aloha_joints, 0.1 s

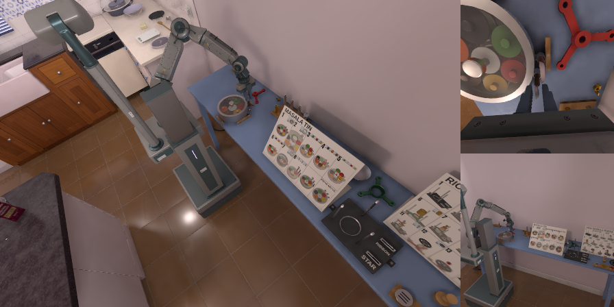R joints 68 51 -58 106 46 47 34, -138 -471 89, -17 0 -99, 0 -100 0, 18. Torso joints 532. Base. Camera -1002 56 993, 54 -19 -82, -55 -82 -18
[1.181, 0.883, -1.018, 1.852, 0.809, 0.824, 0.593, 0.16, 0.532, 0.000, 0.000, 0.000]

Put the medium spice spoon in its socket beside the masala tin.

[1.182, 0.883, -1.017, 1.852, 0.811, 0.823, 0.592, 0.21, 0.532, 0.000, 0.000, 0.000]
